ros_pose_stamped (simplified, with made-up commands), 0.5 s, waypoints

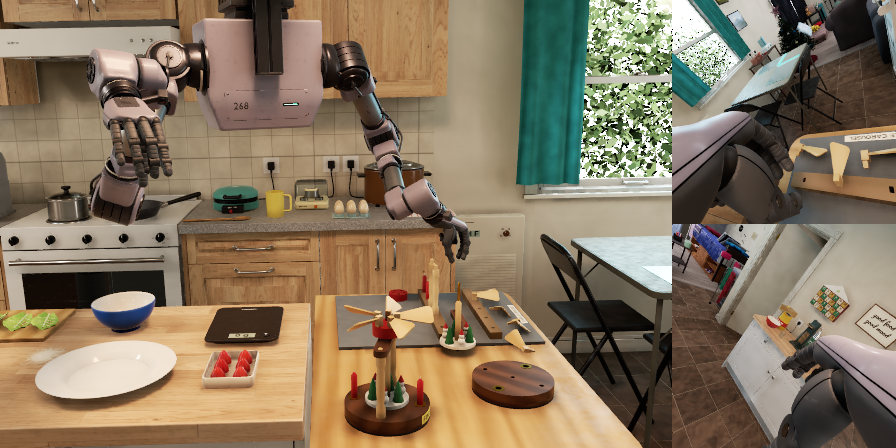R 549 -320 1351, 25 4 -97, 95 16 26, 96, tips 15 -12 123, 26 105 124, 5 106 125, -16 106 122, -40 102 103. L 103 516 1010, 0 10 -100, 30 -95 -9, 24, tips 15 -28 124, 22 -66 126, 5 -66 125, -11 -40 66, -27 -38 60. Base. Camera 1594 -406 1485, -91 35 -21, 36 93 -2
right_pose: {position: {x: 0.5489, y: -0.3202, z: 1.3508}, orientation: {x: 0.639, y: 0.759, z: 0.099, w: 0.083}}
right_gripper: {position: 0.0960}
right_thumb: {thumb_x: 0.0150, thumb_y: -0.0121, thumb_z: 0.1231}
right_index: {index_x: 0.0259, index_y: 0.1054, index_z: 0.1244}
right_middle: {middle_x: 0.0050, middle_y: 0.1063, middle_z: 0.1253}
right_ring: {ring_x: -0.0161, ring_y: 0.1062, ring_z: 0.1217}
right_little: {little_x: -0.0397, little_y: 0.1020, little_z: 0.1032}
left_pose: {position: {x: 0.1031, y: 0.5165, z: 1.0098}, orientation: {x: -0.987, y: -0.153, z: -0.007, w: 0.047}}
left_gripper: {position: 0.0236}
left_thumb: {thumb_x: 0.0153, thumb_y: -0.0275, thumb_z: 0.1242}
left_index: {index_x: 0.0222, index_y: -0.0662, index_z: 0.1257}
left_middle: {middle_x: 0.0050, middle_y: -0.0661, middle_z: 0.1252}
left_ring: {ring_x: -0.0113, ring_y: -0.0401, ring_z: 0.0663}
left_little: {little_x: -0.0270, little_y: -0.0375, little_z: 0.0596}
base: {forward: 0.0000, left: 0.0000, turn_left: 0.000}

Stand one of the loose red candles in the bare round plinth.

right_pose: {position: {x: 0.5491, y: -0.3201, z: 1.3509}, orientation: {x: 0.639, y: 0.759, z: 0.099, w: 0.084}}
left_pose: {position: {x: 0.0188, y: 0.4652, z: 0.9555}, orientation: {x: -0.939, y: -0.345, z: -0.003, w: 0.002}}
left_gripper: {position: 0.0238}
left_thumb: {thumb_x: 0.0153, thumb_y: -0.0273, thumb_z: 0.1242}
left_index: {index_x: 0.0220, index_y: -0.0660, index_z: 0.1258}
left_middle: {middle_x: 0.0050, middle_y: -0.0658, middle_z: 0.1254}
left_ring: {ring_x: -0.0113, ring_y: -0.0408, ring_z: 0.0660}
left_little: {little_x: -0.0270, little_y: -0.0375, little_z: 0.0602}
